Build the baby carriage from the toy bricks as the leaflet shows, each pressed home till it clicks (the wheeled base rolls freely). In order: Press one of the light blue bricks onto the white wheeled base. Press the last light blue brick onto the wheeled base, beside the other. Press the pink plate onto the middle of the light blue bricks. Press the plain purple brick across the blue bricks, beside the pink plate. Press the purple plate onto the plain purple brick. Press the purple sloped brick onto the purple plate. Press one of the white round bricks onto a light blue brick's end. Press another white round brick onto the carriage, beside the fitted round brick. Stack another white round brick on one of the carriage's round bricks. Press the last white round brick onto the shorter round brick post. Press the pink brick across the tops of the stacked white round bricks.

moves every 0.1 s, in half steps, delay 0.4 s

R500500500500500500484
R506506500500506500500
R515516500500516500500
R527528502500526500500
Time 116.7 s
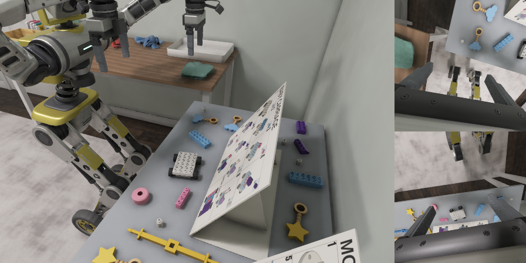C537 R437568423500600500528500596110e393526367 L496577482500600500472500404110e463534545

R535536501500532500500
R539538502500536500500
R539538502500538500500
R538540502500538500500e520498513
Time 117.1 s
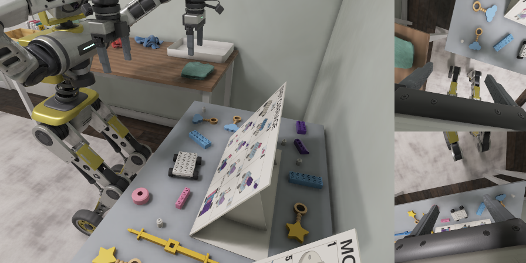C537 R439571423500600500535500594094e394526368 L496577482500600500472500404110e463534545

R539540502499538498500
R539538502499538498500
R539540502500538500500
R539540502502538499500
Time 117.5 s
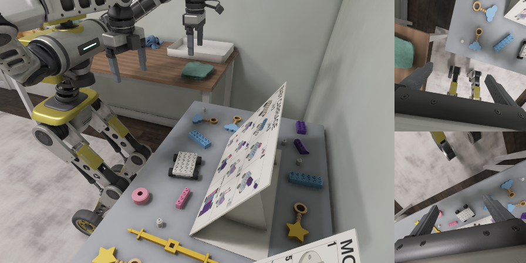C537 R448579424499600500559500581094e399527370 L496577482500600500472500404110e463534545

R539538502501536497500
R538538502500536500500e527502519
R538540502500538500500
R539540502500538500500
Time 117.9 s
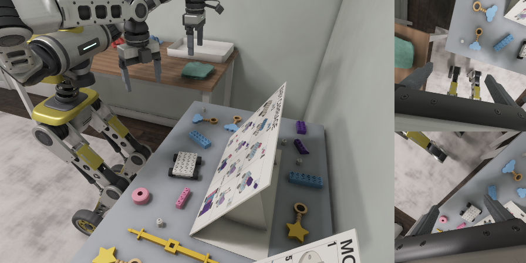C537 R456588424499600500580501560094e405527373 L496577482500600500472500404110e463534545

R539540502499538498500
R539540502499538498500
R538538502500536500500
R539538502500536500500
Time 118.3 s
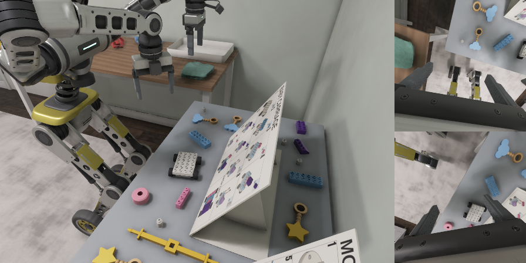C537 R465597424500600500594500535094e411529377 L496577482500600500472500404110e463534545

R539540502500538500500
R539540502499538498500e527514526
R539538502499536498500e527516526
R538538504500536500500e527520526
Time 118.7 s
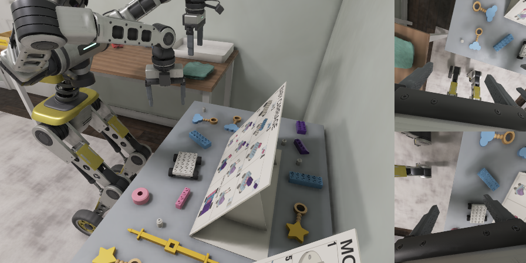C537 R473605425499600500600501507094e418532381 L496577482500600500472500404110e463534545

R538540502502538499500e529522525
R539540502499538498500e529532519
R539538502499538498500e529544512
R539540502500538500500e526542518
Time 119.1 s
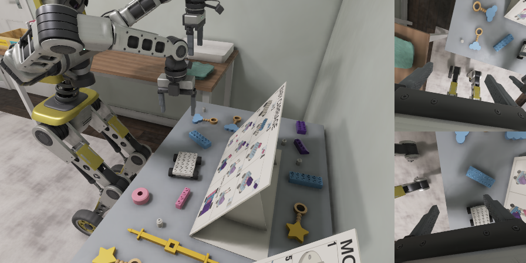C537 R482614425500600500598500479094e425536386 L496577482500600500472500404110e463534545

R539540502500536500500
R538540502499536498500
R535542501499538498500e521544520
R527540502502532499500e516544513
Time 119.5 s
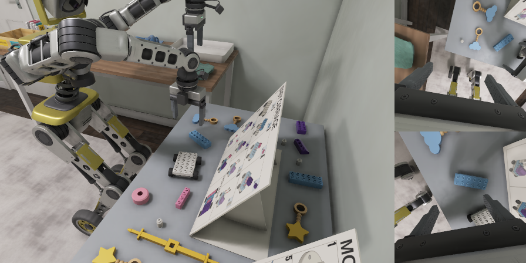C537 R491623426500600500587500451094e431543391 L496578482500600500472500404110e463534545

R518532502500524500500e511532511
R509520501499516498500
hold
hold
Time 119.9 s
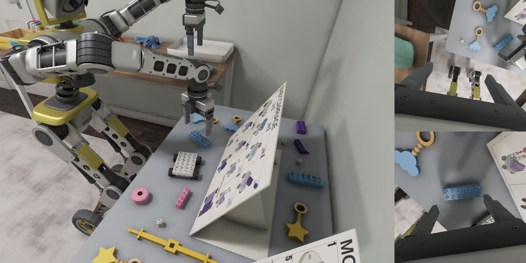C537 R498632426500600500570500429094e437552396 L496578482500600500472500404110e463534545

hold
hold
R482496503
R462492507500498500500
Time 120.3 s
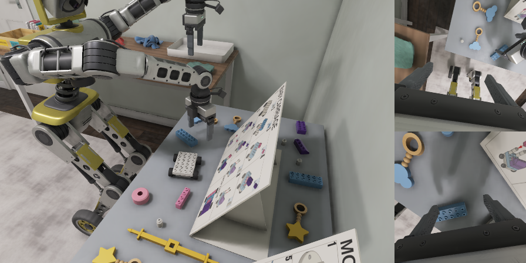C537 R500636426500600500563500422094e438556398 L496577482500600500472500404110e463534545

R444488511500496500500
R436488512501496502500
R450500509501496502500
R472514505
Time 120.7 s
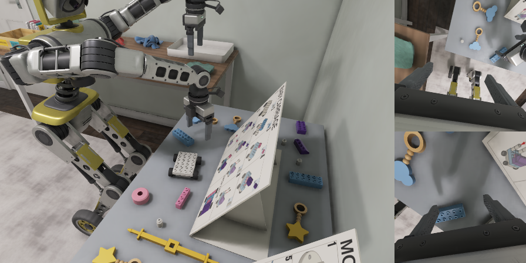C537 R497635427500600500564500423094e438555397 L496578482500600500472500404110e463534545

R488514503
hold
hold
hold
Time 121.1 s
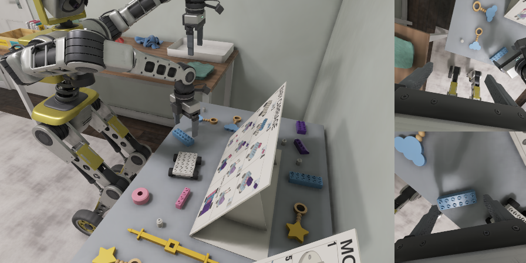C537 R486634429500600500566500425094e433549391 L496577482500600500472500404110e463534545

R494514502
R490526502
R492528501e502518495
R496522501e502520493
R500512500e500512496
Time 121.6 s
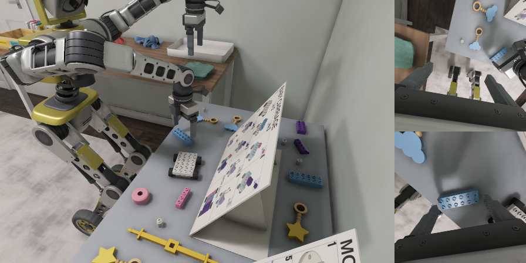C537 R485635429500600500566500425094e433549390 L496577482500600500472500404110e463534545

Re502506499
hold
hold
R500500500500500500460
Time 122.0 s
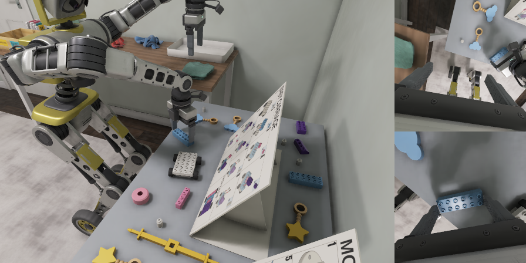C537 R484641429500600500566500425094e434552389 L496578482500600500472500404110e463534545

R500500500500500500460
R500502500500500500460
R500502500500500500490
R500502500500498500490
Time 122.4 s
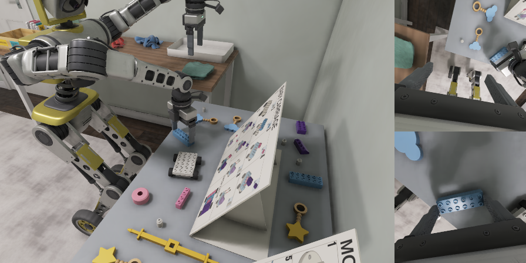C537 R484641429500600500566500425094e434553389 L496577482500600500472500404110e463534545

R500502500500498500490
R500502500500500500500
hold
hold
hold
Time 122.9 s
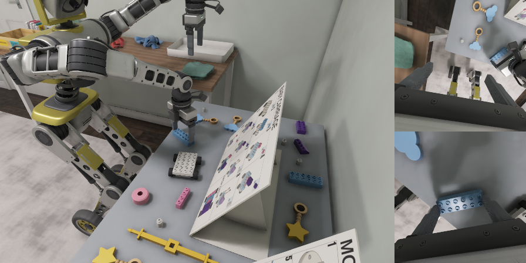C537 R484641429500600500566500425089e434553389 L496577482500600500472500404110e463534545

hold
R496480501500504500500
R489460504500510500500
R468450511500518500500
R443452520500522500500
R429456526500526500500
R422460526500526500500
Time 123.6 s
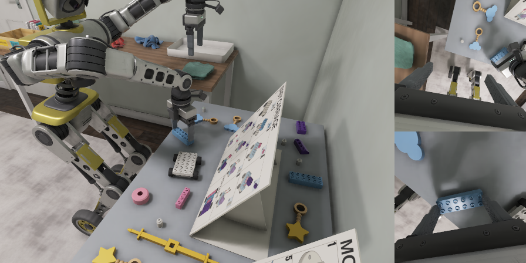C537 R483638429500600500565500424089e433552389 L496578482500600500472500404110e463534545

R422464526500526500500
R427466527501526502500
R442472521501520502500
R460482514501514502500e483472505
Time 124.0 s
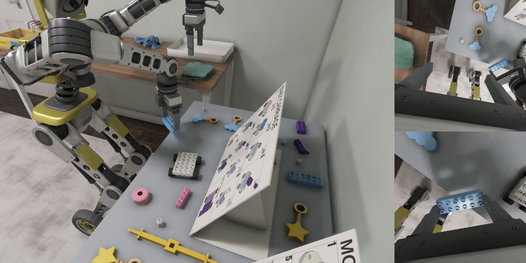C537 R471628434501600500550499414089e428542386 L496577482500600500472500404110e463534545

R479492506e491482506
Re499494503
R500500500500500500500
hold
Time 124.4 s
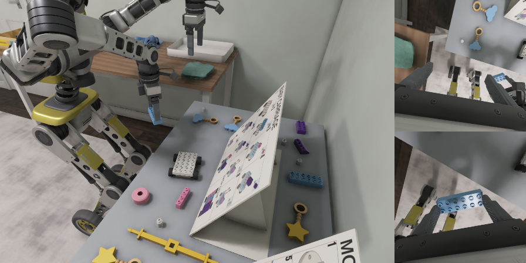C537 R456621439501600500535500406089e422533385 L496577482500600500472500404110e463534545

B500500499
B502500490
B504500473
L501500497 B507500455
L500500496 B509499443
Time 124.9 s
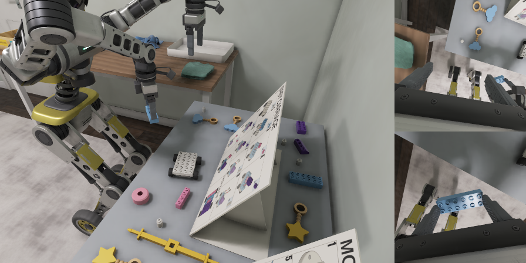C537 R455621439500600500533500406089e421531386 L496577482500600500472500404110e463534545

R499500498 B510499440
B509500444
B507500455
B505500471
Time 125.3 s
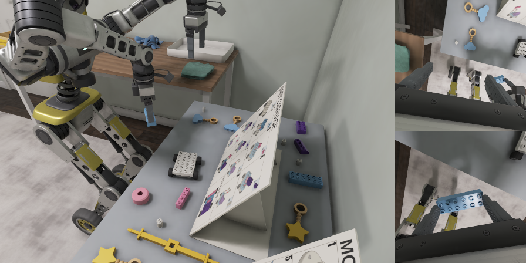C537 R453621433500600500526500404089e416530382 L497577472500600500465500406110e469534538

B503500488
R501500502 L500500504 B509500494
B522500489
R504500499 B536499480
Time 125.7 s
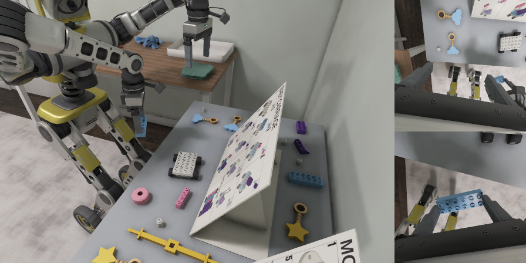C537 R448621418500600500510500401089e402531375 L498578450500600500450500413110e481534519

R503502497 L504504494 B547499472
B555498467
B560498465
B562498464
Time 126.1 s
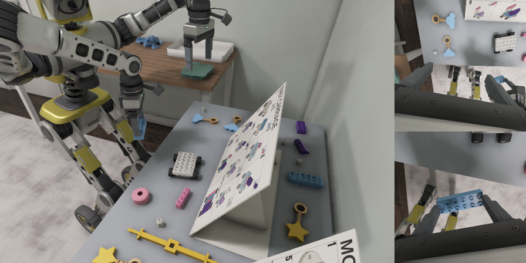C537 R450621414500600500506500400089e403530372 L500577444500600500447500415110e487534513

B559498465
B553498468
B544499474
B532500480
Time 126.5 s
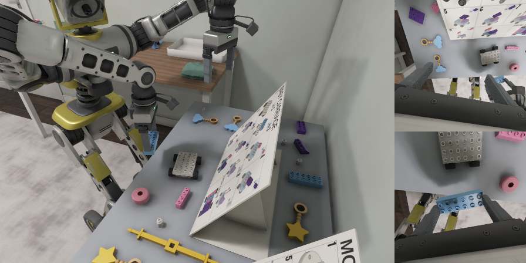C537 R463621394500600500497500400089e412530357 L516577419500600500439500421110e509534490

B519500488
R499498503
L499498503
hold
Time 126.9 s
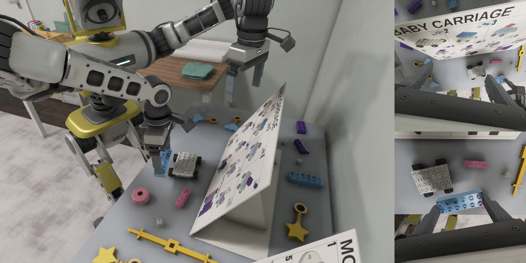C537 R474621373500600500487500401089e420531341 L530578392500600500432500427110e529534464

hold
hold
hold
R489500483 L514494497496492501500
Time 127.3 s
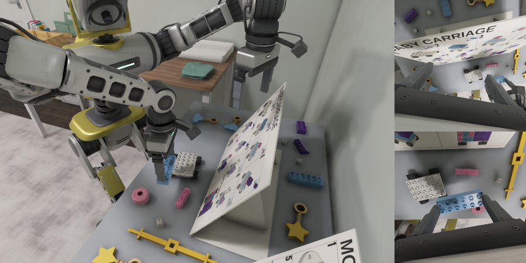C537 R476621369500600500485500401089e421531338 L532578387500600500430500428110e533534458

R478500461 L530486490493482503500
R468500442 L543482483489474504500
R459500430e434520464 L552478479487470505500
R457500424e425536459 L557478480487468505500
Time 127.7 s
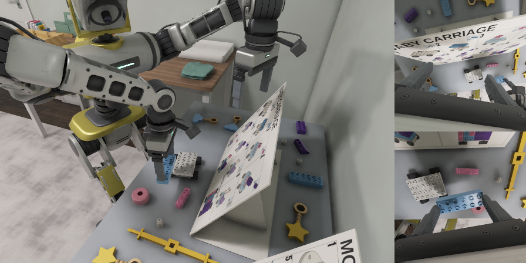C537 R476621369500600500485500401089e421530338 L532577387500600500431500428110e533534458

R456500421e421548458 L557480482488468507500
R456500423e423544468 L560486483488466509500
R461500427e430544476 L560494483488466509500
R468500442e447534485 L557508486487468510500
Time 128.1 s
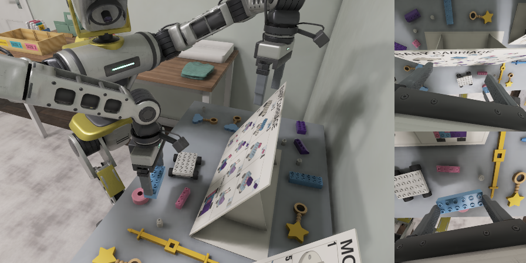C537 R468621356500600500485500401089e410533332 L543573384497600491447491416110e533535458

R477500458 L553522492487468510500
R487500479 L548534496489468511500
L540544499490468513500
L532550500488468513500
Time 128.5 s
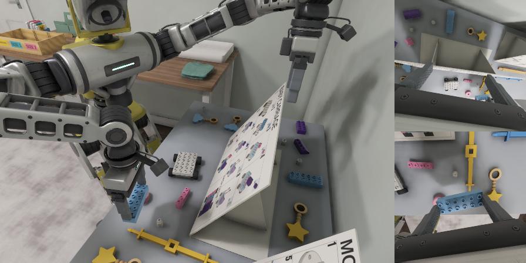C537 R459621339500600500485500401089e394543325 L555571380494598481471480407110e533536455

L529550503488468513500
L525550503491468514500
L521552505491470514500
L517554506491470516500
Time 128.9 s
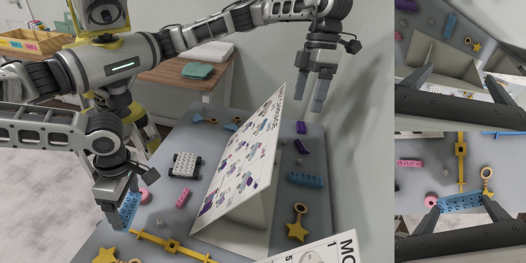C537 R457621335500600500485500401089e389545324 L565579379491595471496470405110e536542456

L516552507491470516500
L515552505491470516500
L517552504492470518500
L517552504493470520500e505526517
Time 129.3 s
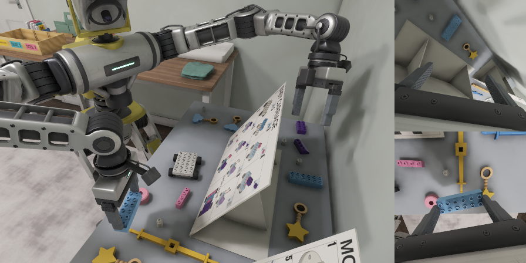C537 R457621335500600500485500401089e389545324 L570590380489591461522464409110e540549462

L515552505491470521500e507526517
L515550505491472521500e506528515
L516550502493472520500
L515550500494472522500
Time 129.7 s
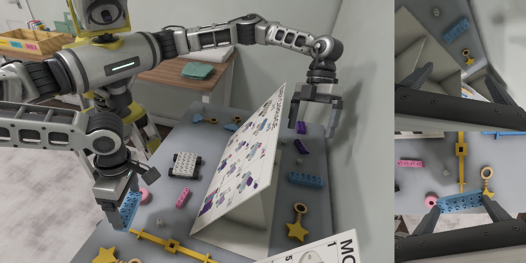C537 R457621335500600500485500401089e389545324 L574602381486587453547464420110e543556467

L513550499494472522500
L514550499494474522500
L513550495494474524500
L510548487494474524500
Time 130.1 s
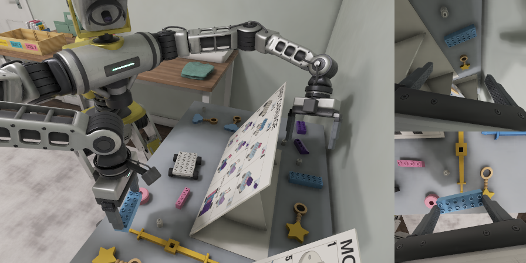C537 R457621335500600500485500401089e389546324 L577613382484582445569469434110e544562470

L510548481494474524500
L508546482495474526500
L505546485495476526500
L504538490495482519500
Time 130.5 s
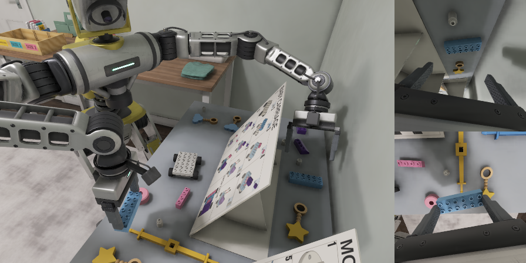C537 R457621335500600500485500401089e389546324 L580624381482576438585480451110e544569470

L502528495497488514500
L500516500498492507500
hold
L500500500500500500500
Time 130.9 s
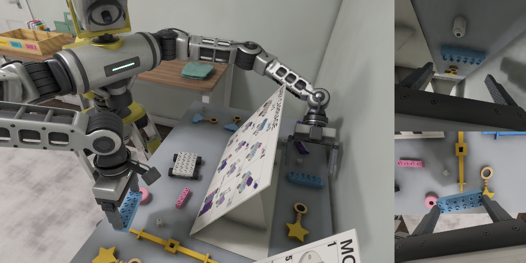C537 R457621335500600500485500401089e389546324 L582634377480570431595496469110e543577465

hold
hold
L500514500
L499528498
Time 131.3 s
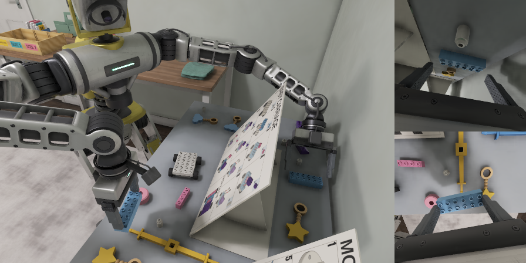C537 R457621335500600500485500401089e389546324 L582637377480568430596500473110e543580465

L499530498
L500522500
L501512502
hold
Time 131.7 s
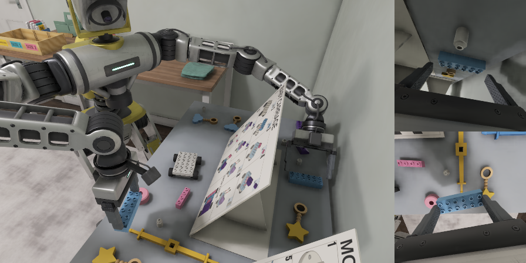C537 R457621335500600500485500401089e389546324 L582639377480568430596500473110e543581464

hold
L500500500500500500460
L500500500500500500460
L500500500500500500460
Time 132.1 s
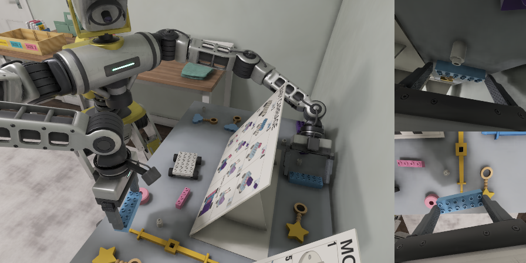C537 R457621335500600500485500401089e389546324 L582643377480568430596500473110e542584462

L500500500500500500490
L500500500500500500490
L500500500500500500490
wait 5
L500476511505496502500
L500450526512490504500
L501434556521484505500
Re500500500 L496438581526478507500e506420579
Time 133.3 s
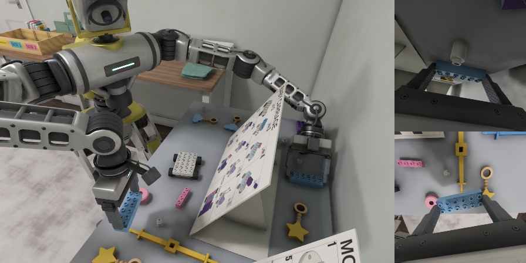C537 R457621335500600500485500401089e389546324 L582643377480568430596500473095e542584462

L496444598526474507500
L494450604526474507500
L491452602526474505500
L487450602525472503500
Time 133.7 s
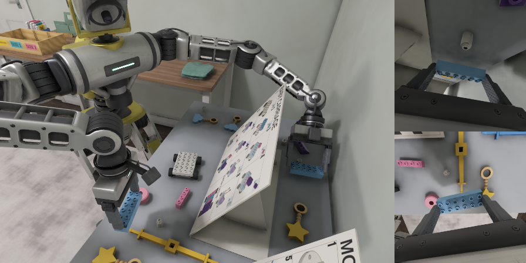C537 R457621335500600500485500401089e389546324 L581634383483574435598504480095e544575471

L477448599524472501500
L469448596522472502500
L461448591522470500500
L450448585518468497500
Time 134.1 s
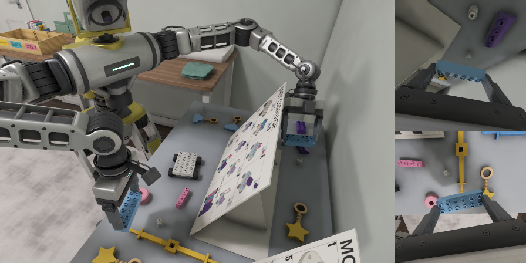C537 R457621335500600500485500401089e389546324 L580622404492585447599510501095e542562490

L431452566516468496500
L416460542515468494500
L407476509512468493500
L401490483510468492500
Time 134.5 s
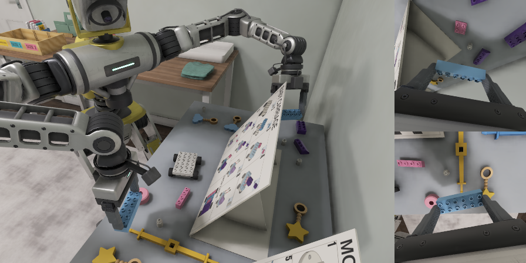C537 R457621335500600500485500401089e389546324 L574611425502592461597508525095e535559508

L402502465507468491500
L406510453504466488500
L410516445501466487500
L414516440497468486500e529422388
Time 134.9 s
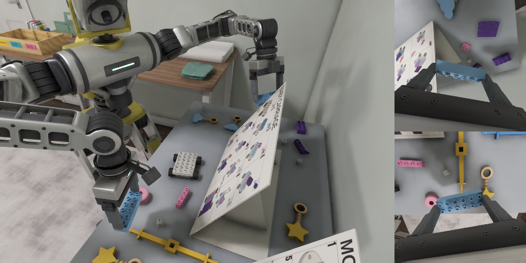C537 R457621335500600500485500401089e389546324 L556603434515595472588500548095e529563518

L417518436495468487500
L419520435492468486500
L420524435489468483500
L420526435488468481500e468458315
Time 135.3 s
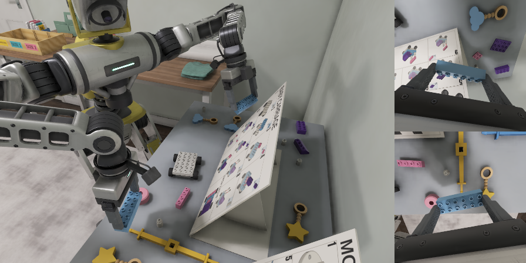C537 R457621335500600500485500401089e389545324 L536605425530594481573490568095e535552505

L420530435486470482500e446476315
L421534437484470482500e431500325
L424542438482472481500e420522340
L430552444479474480500e412540359
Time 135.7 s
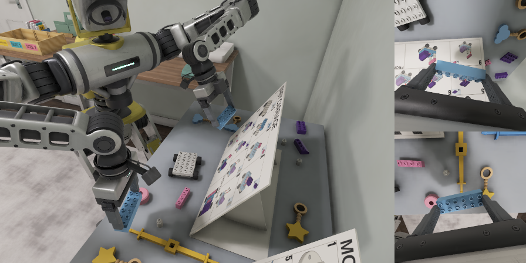C537 R457621335500600500485500401089e389545324 L518609411545588485554486583095e537538471

L446564455479476480500e418552384
L461568468483480483500
L478554483487488490500
L493534494493494494500
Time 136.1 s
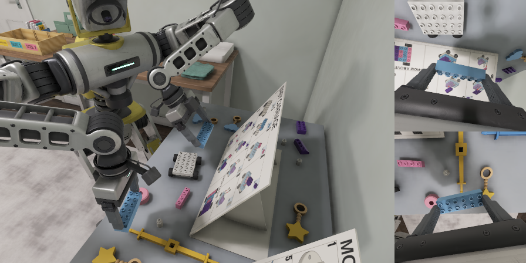C537 R457621335500600500485500401089e389545324 L501617397560579488532490594095e522537433

L500516500
hold
L500500500
hold
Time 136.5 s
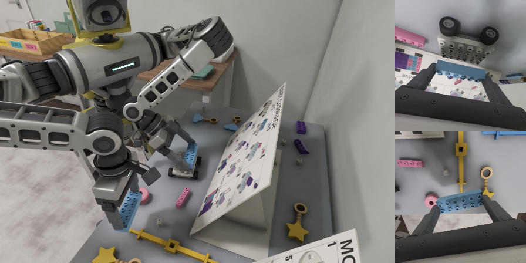C537 R457621335500600500485500401089e389545324 L492630389572569489517499599095e507548413

L500502500
L500506500498500501500
L500510500
L498510501
L498508501
L500504500
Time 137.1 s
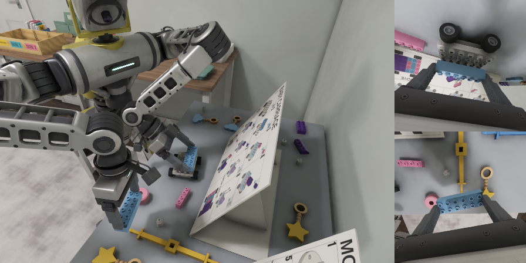C537 R457621335500600500485500401089e389545324 L492632389572568489516500599095e506550412

hold
hold
L500502500500500500510
L500498500501500502509
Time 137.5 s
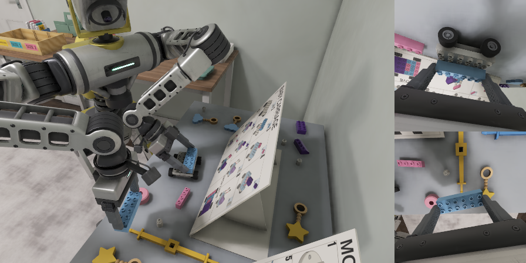C537 R457621335500600500485500401089e389545324 L492634389572568488516500599095e506551412

L500486500502500506500
L502474499502500510500
L502482499502500521500
L502494499504500531500
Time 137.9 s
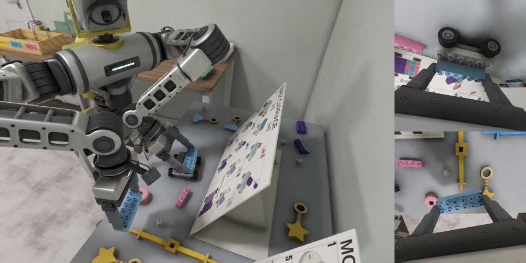C537 R457621335500600500485500401089e389545324 L492634389572568488516500599103e506551411

L501500502506500536500
L501502502506500536500
L500502500506500536500
L500502500507500538500
